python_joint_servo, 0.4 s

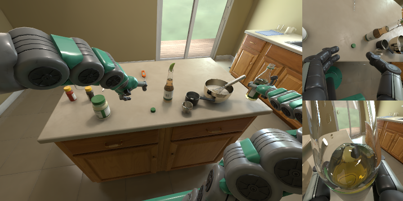R joints 40 10 31 24 -105 -7 123, 578 -771 127, 92 -29 -25, -30 -95 1, 4, tips 0 -17 142, 12 2 141, -12 6 142. L joints -40 -4 22 30 -65 16 165, 500 -26 215, 52 -33 -79, -1 -92 38, 65, tips 0 42 145, 12 -41 147, -12 -40 147. Camera 32 -15 584, 73 -13 -67, -17 -98 0
right.servo_j([0.695, 0.168, 0.539, 0.425, -1.837, -0.130, 2.154])
right.gripper.move(0.004)
right.move_thumb(0.000, -0.017, 0.142)
right.move_index(0.012, 0.002, 0.141)
right.move_middle(-0.012, 0.006, 0.142)
left.servo_j([-0.697, -0.076, 0.386, 0.517, -1.128, 0.288, 2.872])
left.gripper.move(0.065)
left.move_thumb(0.000, 0.042, 0.145)
left.move_index(0.012, -0.041, 0.147)
left.move_middle(-0.012, -0.040, 0.147)

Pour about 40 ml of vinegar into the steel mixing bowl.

right.servo_j([0.721, 0.192, 0.528, 0.434, -1.673, -0.152, 1.987])
right.gripper.move(0.000)
right.move_thumb(0.000, 0.006, 0.131)
right.move_index(0.012, -0.010, 0.135)
right.move_middle(-0.012, -0.009, 0.135)
left.servo_j([-0.698, -0.076, 0.386, 0.517, -1.127, 0.288, 2.871])
left.gripper.move(0.066)
left.move_index(0.012, -0.042, 0.147)
